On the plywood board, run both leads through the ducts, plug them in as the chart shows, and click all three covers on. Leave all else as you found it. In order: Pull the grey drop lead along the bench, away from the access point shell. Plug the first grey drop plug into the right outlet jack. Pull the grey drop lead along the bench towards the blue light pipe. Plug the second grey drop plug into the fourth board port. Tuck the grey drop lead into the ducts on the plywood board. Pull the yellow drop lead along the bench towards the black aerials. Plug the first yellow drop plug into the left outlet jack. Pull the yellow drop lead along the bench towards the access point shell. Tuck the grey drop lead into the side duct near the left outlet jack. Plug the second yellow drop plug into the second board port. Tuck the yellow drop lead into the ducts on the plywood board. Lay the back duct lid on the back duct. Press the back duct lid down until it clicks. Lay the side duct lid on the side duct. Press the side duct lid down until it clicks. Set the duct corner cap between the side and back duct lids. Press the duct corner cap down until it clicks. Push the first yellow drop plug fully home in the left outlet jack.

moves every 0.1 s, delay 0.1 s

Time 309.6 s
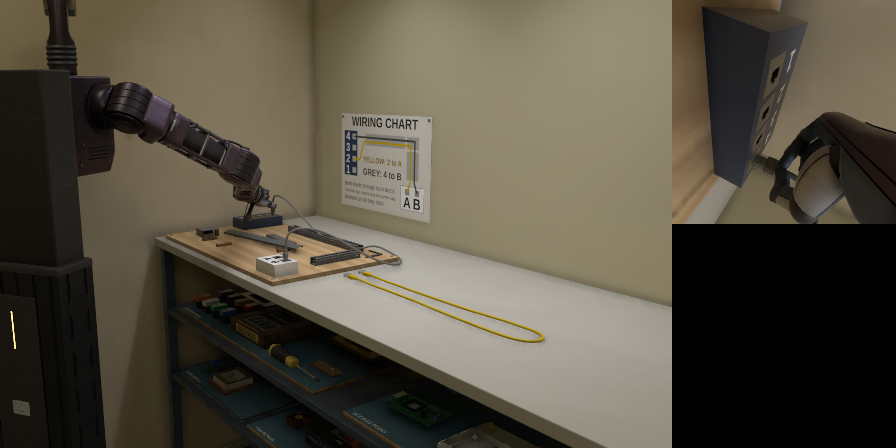C511 R453588777574540554441500581000t514533590i515547593m506537553r492536547l482535543e441545673

Rt506526477r500501500
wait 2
R500510500
R500511500
hold
R500511500
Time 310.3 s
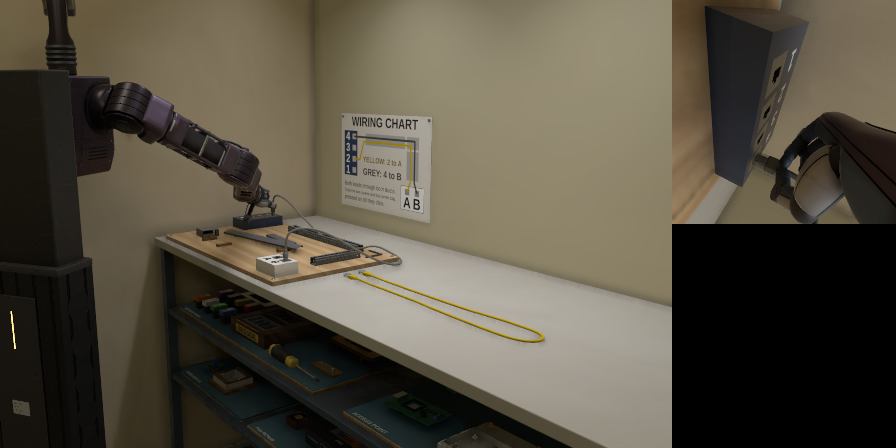C511 R453588776574540554442499581000t513533590i515548593m506537553r492536547l482535543e440545673

hold
hold
R500513500
R500514499
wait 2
R501515499
